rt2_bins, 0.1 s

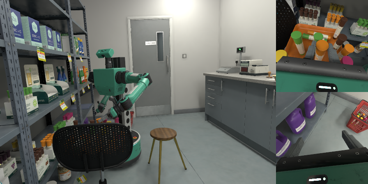R -68 -345 533, -43 -70 -56, -90 32 29, 110. L 719 515 792, 56 -68 -47, -77 -64 -1, 33. Base. Camera 1530 1391 1170, -81 -56 -17, -56 83 -5

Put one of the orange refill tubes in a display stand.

0 128 128 128 128 128 128 0 128 128 144 128 128 126 188 128 128 128
